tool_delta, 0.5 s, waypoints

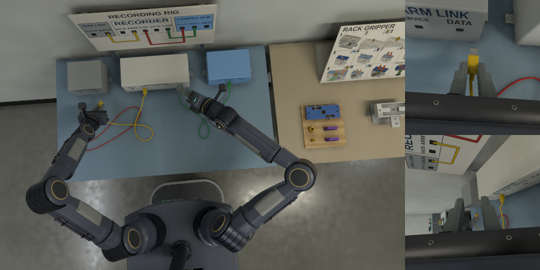R -81 1128 305, -74 36 57, 44 90 1, 25. L -457 1309 273, 1 76 65, 100 -4 3, 15. Base. Camera 1378, 0 99 11, 100 0 0

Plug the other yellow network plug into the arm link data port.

R500500500500500500500 L496480519506499499485 B500500500
